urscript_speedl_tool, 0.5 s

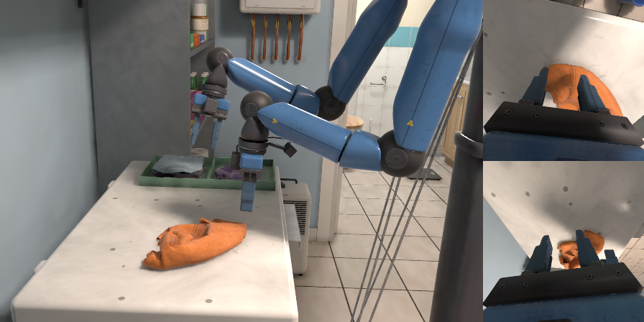R -94 330 1266, -18 94 -30, 98 20 5, 43. L 23 421 1079, -7 100 0, -4 0 -100, 52. Base. Camera 502, 1 29 96, 100 -2 0

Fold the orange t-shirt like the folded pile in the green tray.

speedl(in_tool([0.000, 0.000, 0.000, 0.00, 0.00, 0.00]), a=5) # right
rq_move(139) # right
speedl(in_tool([-0.019, 0.018, 0.076, 0.01, 0.13, 0.00]), a=5) # left
rq_move(114) # left
set_base([0.000, 0.000, 0.000])
